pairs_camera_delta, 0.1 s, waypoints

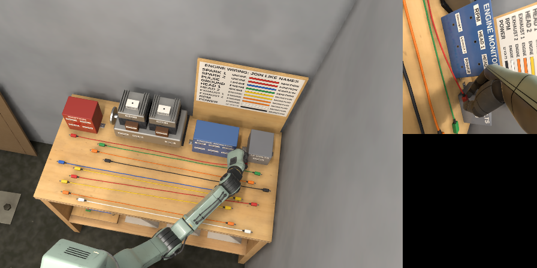R 197 134 1829, 54 17 83, -21 -92 33, 2, tips 18 40 149, 22 68 150, 8 53 77, -14 50 68. Base. Camera 1746, 6 -44 -90

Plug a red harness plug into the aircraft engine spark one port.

position x=+1 y=+0 z=-11 grip=-2 thumb thumb_x=+5 thumb_y=+28 thumb_z=-10 index index_x=+5 index_y=-25 index_z=-11 middle middle_x=+0 middle_y=+0 middle_z=+0 ring ring_x=+0 ring_y=+2 ring_z=-1 | base forward=+0 left=+0 turn_left=+0.1
